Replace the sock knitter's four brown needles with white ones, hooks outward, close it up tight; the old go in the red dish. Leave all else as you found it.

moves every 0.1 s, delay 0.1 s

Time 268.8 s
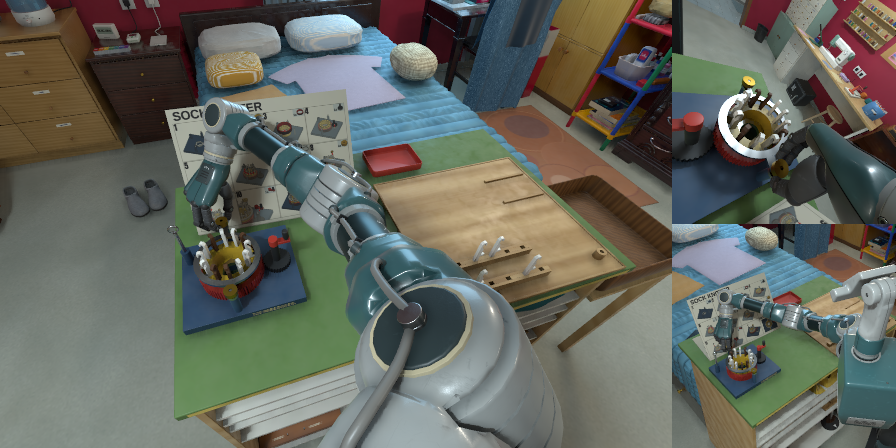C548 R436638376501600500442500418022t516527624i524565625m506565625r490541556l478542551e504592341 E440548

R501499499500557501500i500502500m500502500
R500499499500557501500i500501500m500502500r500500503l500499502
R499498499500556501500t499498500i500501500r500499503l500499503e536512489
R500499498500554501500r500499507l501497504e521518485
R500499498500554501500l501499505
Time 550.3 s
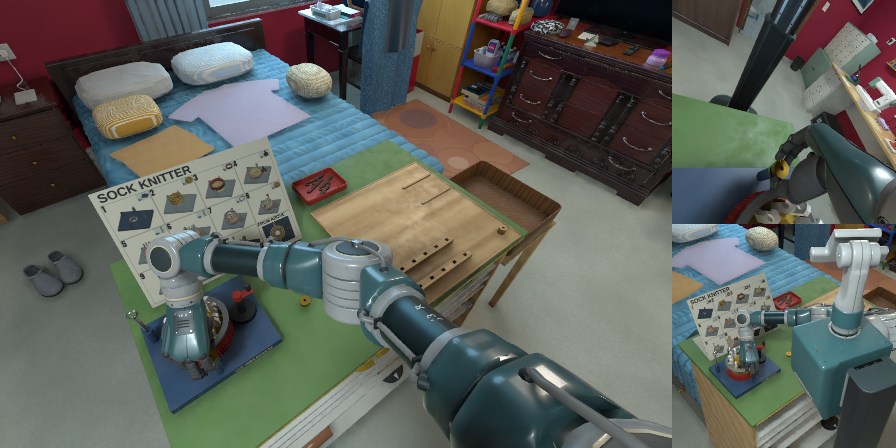C547 R439663312500600500513500401021t515528625i524563626m506564626r490540566l479539559e507598314 E480547

R500499499500506500500t501514496i499495498m500495498r500500497
R500499498500526500500i499493498m500494497r500500497l501501498
R500499498500545500500r500500497l500500498e544514507
R501499498499555501500t502514496r500500497l500500498
R500499498499556501500t502516495i499493498m499493498r500500497l500500498
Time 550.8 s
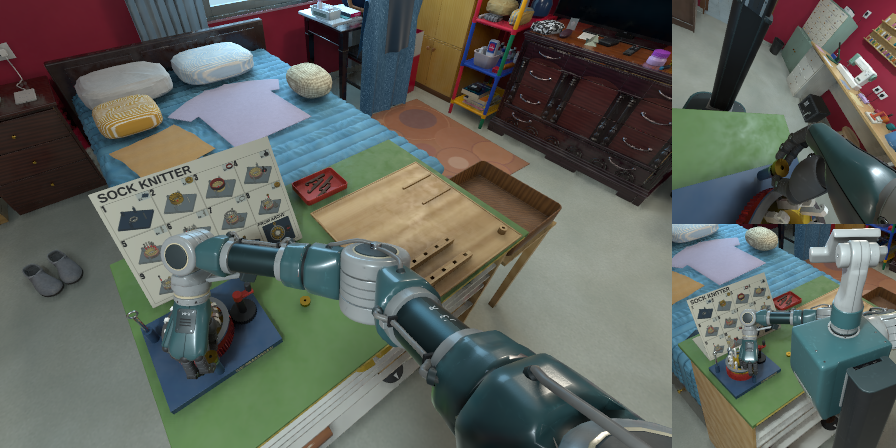C548 R439663312501600501473501404019t514530624i524564625m507563625r490540561l479540555e522602315 E480547

R500499499500557501500t503518495i499492498l500501498
R499499498500556500500m500492497r500501497l500501498
R499499498500554501500m500492497l500501498e537517487
R498499498500552501500t504517495r500501498e528524479
R498499498500553501500l500501499
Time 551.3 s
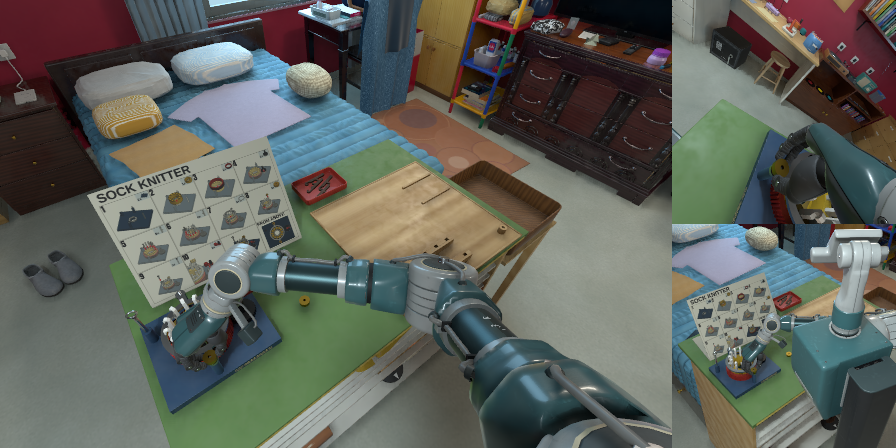C548 R439663312501600500406501467018t514531624i524564625m506564625r490541558l478541552e542611310 E480547

R498499498500552501500
R498499499501536501500i498491497r500501499l500501499
hold
R498499499501503500500
hold
